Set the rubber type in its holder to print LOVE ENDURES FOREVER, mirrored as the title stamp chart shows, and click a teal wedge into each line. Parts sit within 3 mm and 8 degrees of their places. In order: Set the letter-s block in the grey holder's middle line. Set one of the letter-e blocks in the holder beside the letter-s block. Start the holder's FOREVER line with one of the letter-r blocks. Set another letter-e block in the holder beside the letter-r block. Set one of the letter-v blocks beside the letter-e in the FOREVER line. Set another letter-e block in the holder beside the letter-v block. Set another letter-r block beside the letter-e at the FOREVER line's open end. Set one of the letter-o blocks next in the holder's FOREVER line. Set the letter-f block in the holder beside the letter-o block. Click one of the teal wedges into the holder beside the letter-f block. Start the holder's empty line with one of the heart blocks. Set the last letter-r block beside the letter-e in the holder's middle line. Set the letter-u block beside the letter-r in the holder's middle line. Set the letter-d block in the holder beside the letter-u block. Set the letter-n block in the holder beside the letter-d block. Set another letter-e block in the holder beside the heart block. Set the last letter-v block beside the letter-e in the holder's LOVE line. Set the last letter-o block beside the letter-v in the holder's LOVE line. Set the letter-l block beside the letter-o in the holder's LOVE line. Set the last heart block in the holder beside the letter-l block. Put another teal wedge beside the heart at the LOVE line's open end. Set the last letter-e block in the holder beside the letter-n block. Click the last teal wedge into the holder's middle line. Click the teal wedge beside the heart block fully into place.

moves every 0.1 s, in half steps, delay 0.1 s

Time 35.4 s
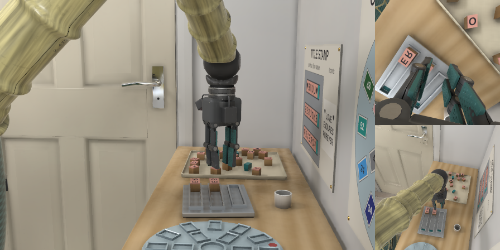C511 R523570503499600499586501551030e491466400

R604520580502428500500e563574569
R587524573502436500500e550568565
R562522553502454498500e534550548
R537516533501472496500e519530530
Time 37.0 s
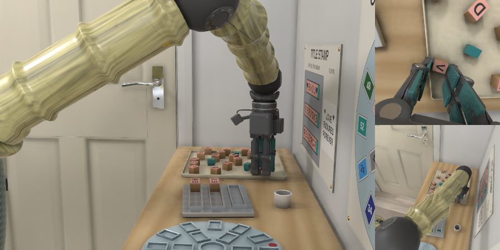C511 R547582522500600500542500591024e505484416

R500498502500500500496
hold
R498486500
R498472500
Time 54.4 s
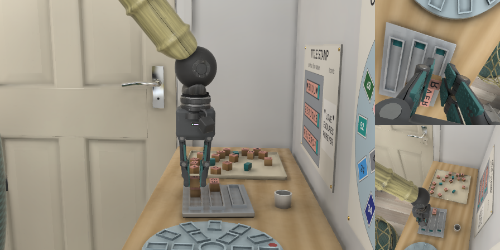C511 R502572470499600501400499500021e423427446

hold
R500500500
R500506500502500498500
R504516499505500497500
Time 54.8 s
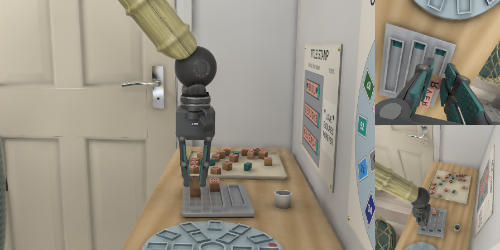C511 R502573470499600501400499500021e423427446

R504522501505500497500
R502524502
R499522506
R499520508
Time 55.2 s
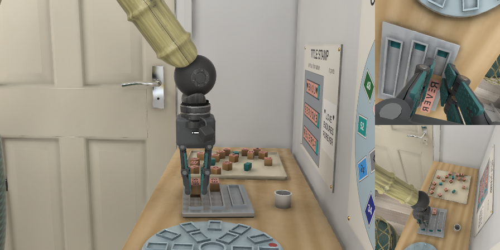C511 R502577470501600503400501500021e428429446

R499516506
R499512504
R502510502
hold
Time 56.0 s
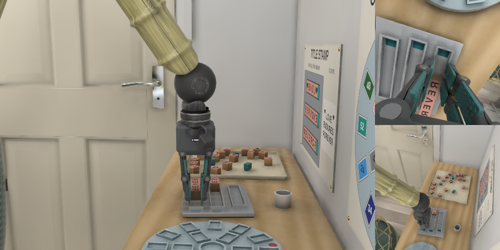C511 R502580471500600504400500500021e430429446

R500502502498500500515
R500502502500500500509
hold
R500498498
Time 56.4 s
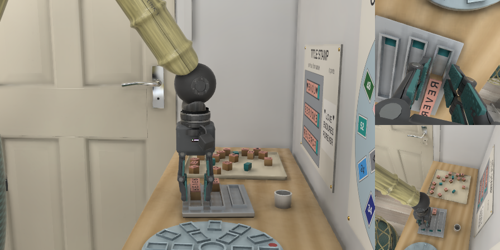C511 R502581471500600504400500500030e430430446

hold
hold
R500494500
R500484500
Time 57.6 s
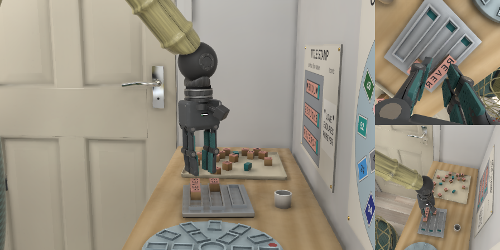C511 R506570488503600495418499443030e429429448

R521496593483404503500e552524517
R521494595485404506500e558528516
R523496593484406510500e562532518
R523498593482406511500e567536523
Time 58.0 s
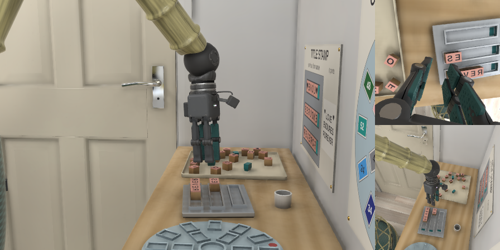C511 R510569508505599485476486404030e441435453

R521500593482406513500
R521498595481406517500
R521498593479406519500
R521496593478408521500
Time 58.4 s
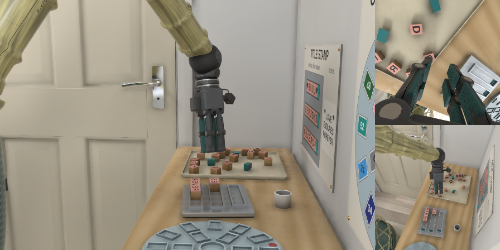C511 R515568528508596474546474415030e455445460

R521496595478408523500e564564543
R521496595477408527500e563572547
R521502593477410529500e556576556
R521510593477412531500e548584567
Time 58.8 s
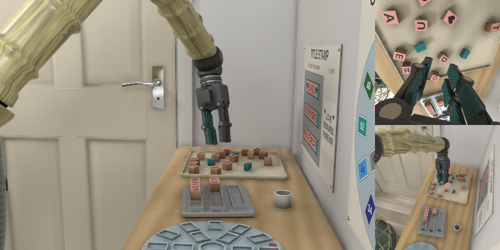C511 R519567548511593465592478469030e468460471

R518520586479418529500e537584567
R516528574482430525500e528580563
R511526555485446520500e518564552
R506522536490466512500
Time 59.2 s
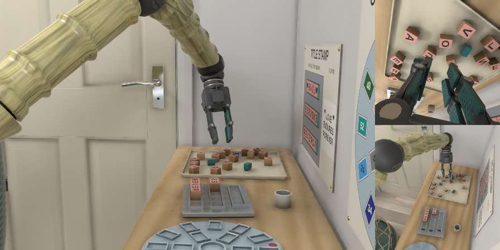C511 R523572564513590458597496522030e475477484

R503514519495482507500
R501504506
R500500502500498500500
hold
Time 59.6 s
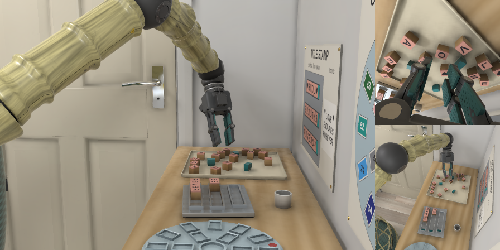C511 R523574567514589456595500530030e475480486

hold
R498512500
R498522500
R498528500
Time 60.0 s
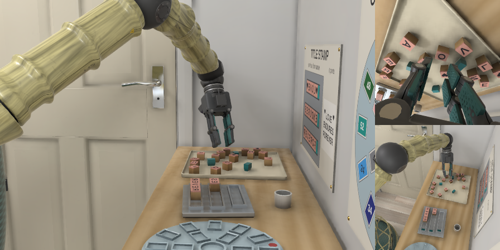C511 R523576567514589457595500530030e475481487

R500526500
R500518500
R500510500500500500489
hold
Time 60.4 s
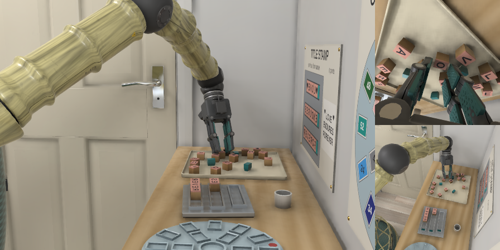C511 R523580567514589456595500530026e476483488

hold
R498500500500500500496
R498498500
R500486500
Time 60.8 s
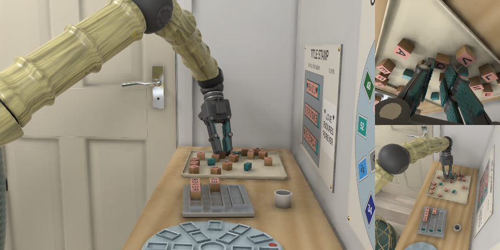C511 R523580567514589456595500530021e476483488

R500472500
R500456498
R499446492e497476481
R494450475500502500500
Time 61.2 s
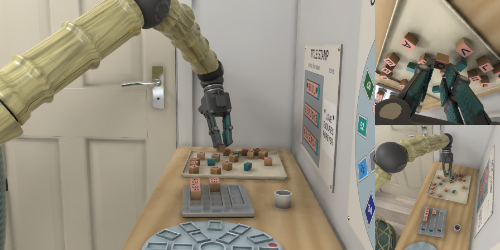C511 R523572566514589457595500530022e475479485

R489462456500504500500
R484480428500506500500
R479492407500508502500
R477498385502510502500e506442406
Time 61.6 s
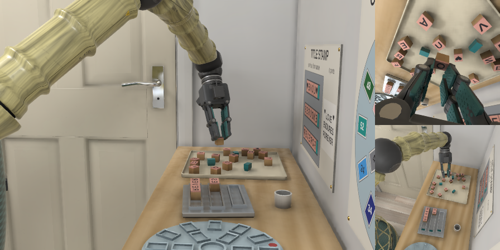C511 R520567552512589456596500527021e474468473

R473498372502512502500e505440395
R470498365500514502500e500442392
R470498363500514500500e494448393
R470500363500512500500e490454393
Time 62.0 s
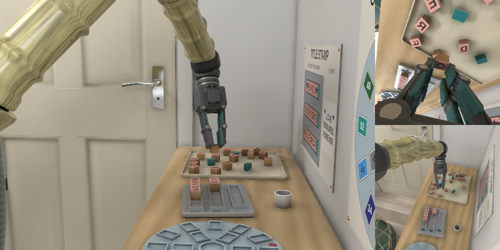C511 R514567524509590457598499518021e474455450

R471500361498512502500e488458392
R470498363498512502500e485462394
R472500365498512502500
R472502367500512502500
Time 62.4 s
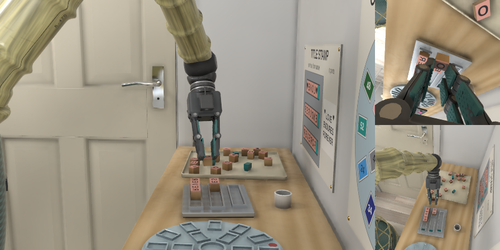C511 R508567494505590456600499510021e471447427

R473504374500512502500e480478401
R477508393498510500500e483486418
R482512416498508500500e488492439
R487512443498506502500e492498462
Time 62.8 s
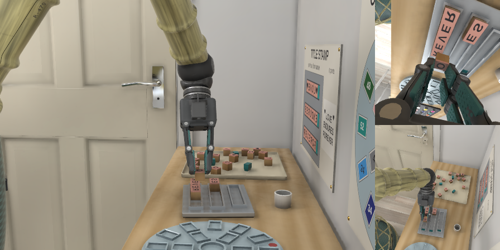C511 R503569471502590456600499503021e467443409

R493506466e495500479
R497504483498502500500e497500491
R499500496
R500498502
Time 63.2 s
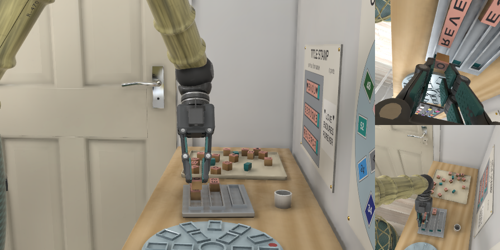C511 R502570466501589455600500501021e466443406

hold
hold
hold
R498512502
R495526503498502502500
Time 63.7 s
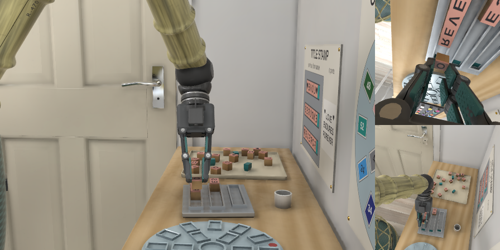C511 R502570467501589455600499501021e466443406

R495530503
R499526506
R499520506
R499518508
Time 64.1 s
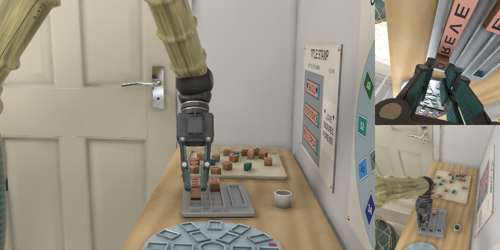C511 R502576467500589454600500500021e469445411

R499514506
R499510504
hold
hold
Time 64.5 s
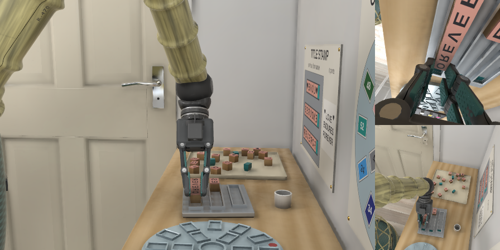C511 R502578468500589454600500500021e470445413

R500504500502500500514
R500504500502500500509
hold
hold
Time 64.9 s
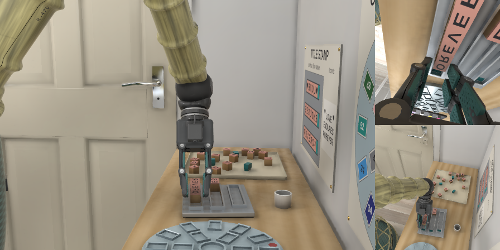C511 R502579468500589455600500500030e470446412

R500492500e501502492
R500482500e498498488
R499472504500498500500e490492488
R498462510500496500500e484488489
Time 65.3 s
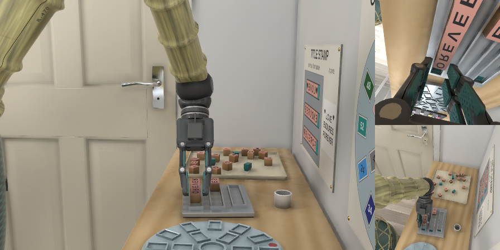C511 R502576468500589455600500500030e469445410

R500460522500492500500
R501468541502486500500
R503480567502476500500
R503490594504466501500e511508553
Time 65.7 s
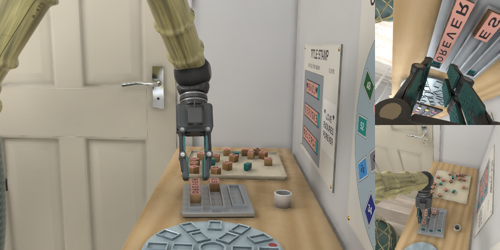C511 R502569475503590456600500509030e467443413

R503498614504460501500e517514568
R505502627502454500500e517518582
R504504631500452498500e513520589
R503508630500454498500e509522591
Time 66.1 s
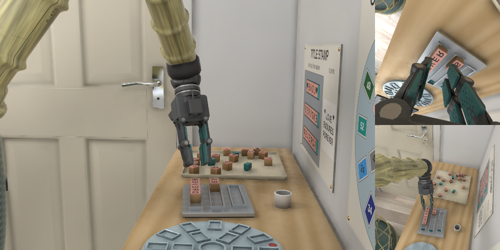C511 R503568500516590460592501538030e470447430

R503514616498458498500e508524585
R503520594498464498500
R503522569498474498500
R501518543500484498500
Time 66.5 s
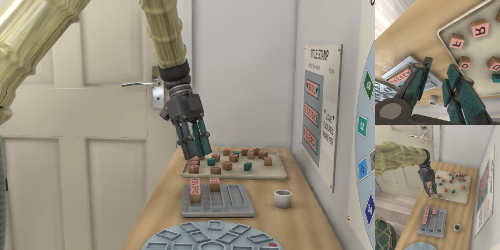C511 R503572522528589465578501563030e471452446

R500512524
R501504508502496500500
hold
hold
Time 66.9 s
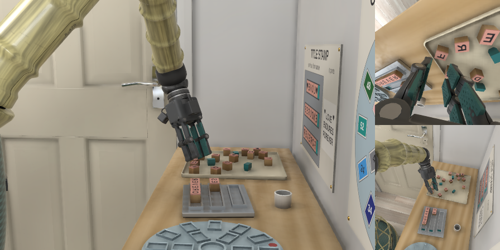C511 R503574527530589466574500567030e472453449

hold
R500510498
R501522494500502500500
R501528496
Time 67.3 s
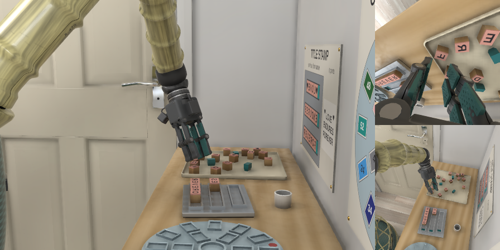C511 R503575526530589467574500567030e472453449

R498526500
R498518502
R500510500500500500489e508506503
Re506504499
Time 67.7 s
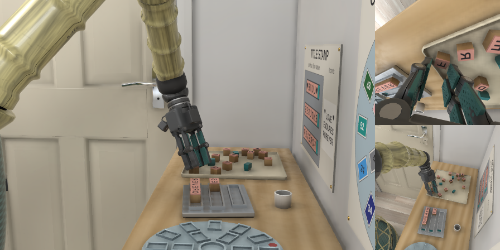C511 R503580526530589466575500567030e473455451

hold
R500500500500500498496
R500498502
R498486500
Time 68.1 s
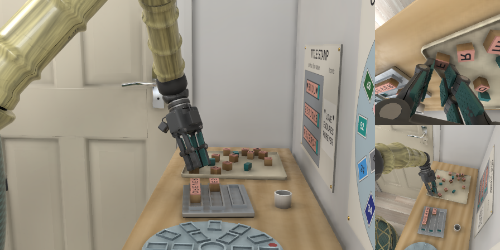C511 R503580526530589466575500567021e473455451

R500472500
R500456498
R499448492500502502500e491484470
R499452471500510502500e493482456
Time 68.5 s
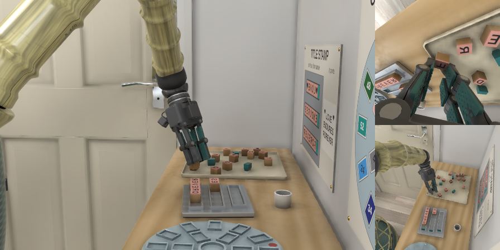C511 R503573526530589466575500567021e471452447

R497464443502518502500e493478444
R498480413502528502500e496476428
R496494388502536502500e495480418
R495500371502542502500e493482408
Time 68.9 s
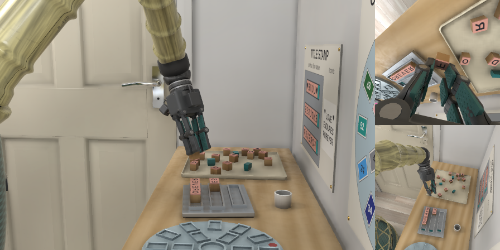C511 R503567512523590464584500554021e470447432

R495500363500546502500e492482403
R495502361498546502500e489484407
R494506365496546501500e487488411
R496510378496540499500e486494425
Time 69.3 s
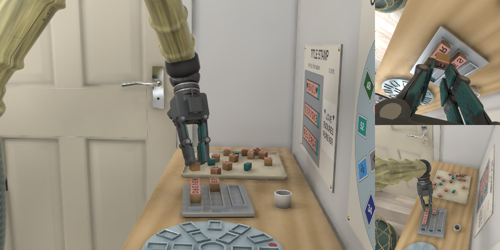C511 R502567483510591459597500524021e468444411

R497512398494534499500e488496441
R496510428494524499500
R497508457496514499500
R499504480
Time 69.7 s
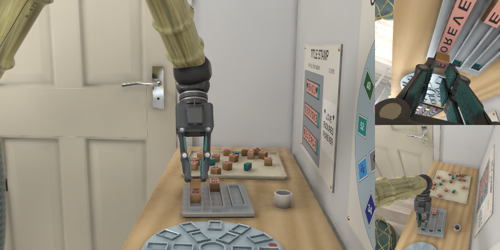C511 R502570464501590456600500502021e466443402

hold
hold
hold
R500498502
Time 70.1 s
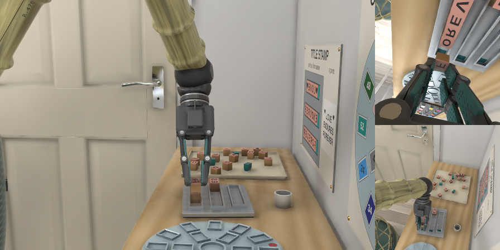C511 R502570462500589455600500501021e465443401

hold
R499498504
hold
hold
hold
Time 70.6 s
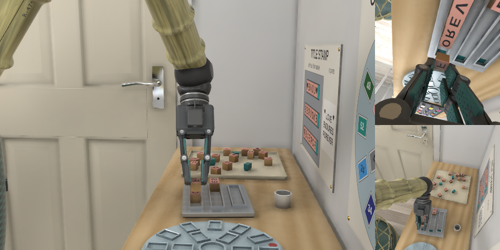C511 R502570463500589455600500501021e465443402

R498512498500502502500
R499526496
R500530498
R499524504
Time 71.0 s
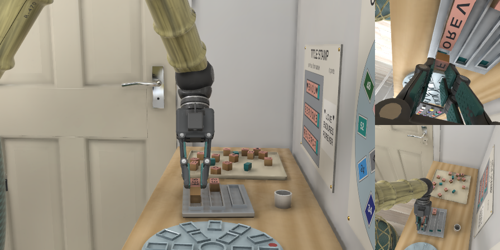C511 R502573462499589455600501500021e468444403

R499520508
R499518508
R499514506
R497510504
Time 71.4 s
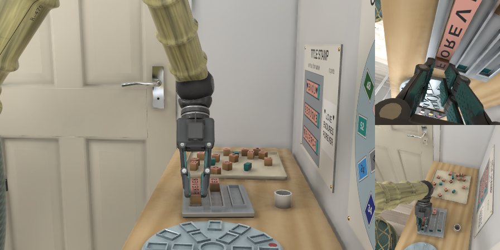C511 R502578463499589455600501500021e469445407

hold
hold
R500502502500500500515
R500502502500500500509
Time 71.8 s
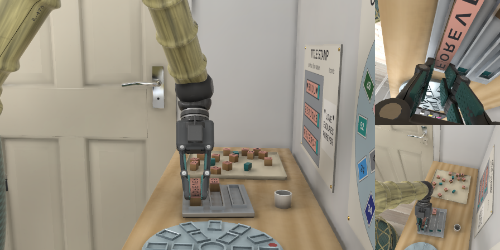C511 R502578463500589455600500500021e469445407

hold
R500500500
hold
hold
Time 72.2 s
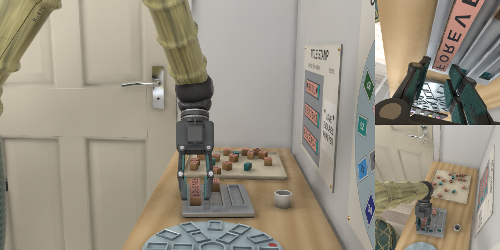C511 R502579463500589455600500500036e470446407

hold
hold
R498500500
hold
R500494500e504502490
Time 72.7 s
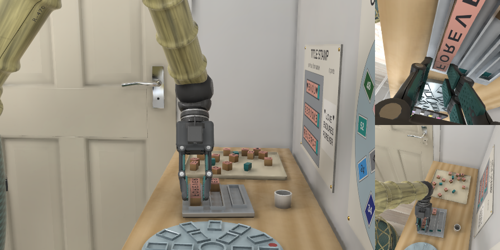C511 R501579463500589455600500500030e470446407

R500484500
R501472504
R502462511502496500500
R509460530504488503500
